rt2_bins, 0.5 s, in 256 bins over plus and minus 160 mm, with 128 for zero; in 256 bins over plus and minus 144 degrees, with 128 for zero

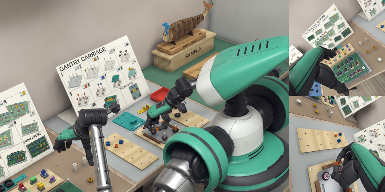R 456 -91 902, 1 0 -100, 70 72 1, 2, tips 18 34 106, 18 57 108, 6 45 65, -10 43 57, -22 41 52. L 363 380 1116, 0 0 -100, -100 0 0, 96, tips 15 12 123, 21 -106 124, 4 -106 125, -13 -107 122, -28 -104 102. Base. Camera -591 1088 2065, 58 -61 -53, -73 -68 -1

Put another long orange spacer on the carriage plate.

0 112 115 128 128 128 128 255 128 128 128 128 128 128 128 128 128 128 128 128 128 128 128 128 128 128 128 128 128 0 128 128 128 128 128 128 128 128 128 128 128 128 128 128 128 128 128 128
